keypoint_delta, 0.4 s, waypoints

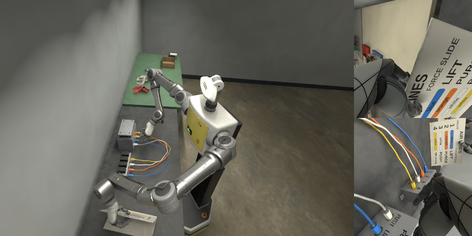R -178 1086 999, -69 70 18, 1 26 -97, 42, tips 12 11 131, 16 91 132, 7 47 80, -11 44 71. L -166 1071 383, 67 71 22, 16 -42 89, 13, tips 16 -36 134, 25 -64 135, 6 -66 136, -11 -65 131. Base. Camera 2108, 7 65 75, 99 -10 0

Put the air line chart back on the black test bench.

R499500499501498505501501496t500500500i500500500m500500500r500500499 L500500501498506487502495510t501494500i500509500m500508500r500508500 B501500500
